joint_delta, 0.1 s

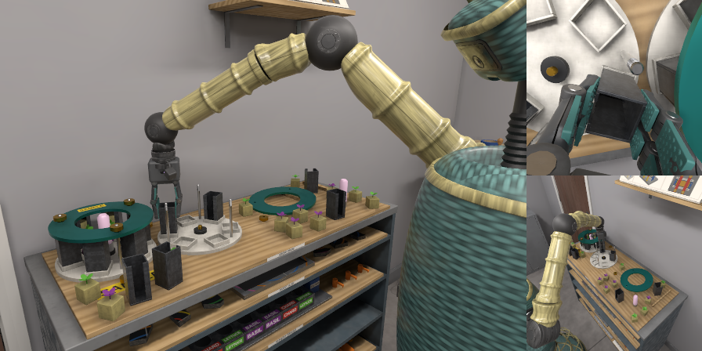R joints 139 -13 16 77 -3 -60 66, 839 60 979, 2 0 -100, 69 72 1, 44. Torso joints 511. Base. Camera 46 690 1362, 56 -78 -28, -81 -59 0

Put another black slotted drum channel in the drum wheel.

R498502501498501495499511 B500500500
